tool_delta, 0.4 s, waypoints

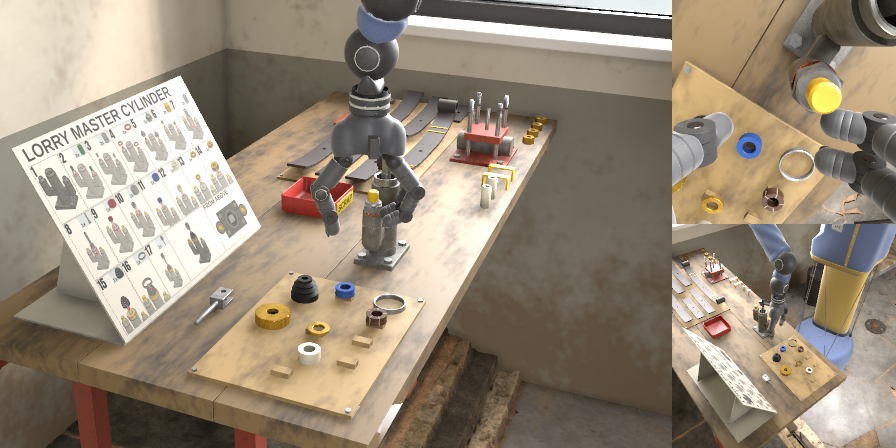R 56 529 1176, 1 100 2, 99 -1 14, 63, tips 0 -51 176, 15 34 163, -15 34 162. Base. Camera 629, 1 41 91, 100 -2 0

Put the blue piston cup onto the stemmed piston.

R469485521501500478479t500518485i500496498m500497498 B500500500
